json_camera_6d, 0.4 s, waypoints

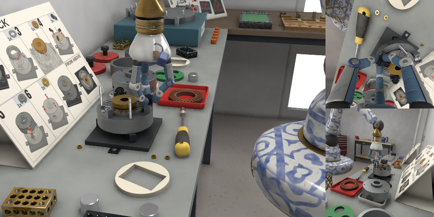R -29 -27 823, -1 91 42, -98 -10 18, 14, tips 0 -12 146, 14 8 146, -15 9 146. Base. Camera 426, 0 -91 -42
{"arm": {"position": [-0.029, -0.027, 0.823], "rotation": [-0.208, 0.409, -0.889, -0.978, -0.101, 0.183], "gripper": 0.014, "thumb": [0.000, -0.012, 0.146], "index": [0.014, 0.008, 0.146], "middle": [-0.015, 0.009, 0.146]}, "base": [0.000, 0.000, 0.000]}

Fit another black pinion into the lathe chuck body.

{"arm": {"position": [-0.029, -0.027, 0.823], "rotation": [-0.208, 0.408, -0.889, -0.978, -0.101, 0.183], "gripper": 0.016, "thumb": [0.000, -0.013, 0.146], "index": [0.015, 0.008, 0.146], "middle": [-0.017, 0.009, 0.146]}, "base": [0.000, 0.000, 0.000]}
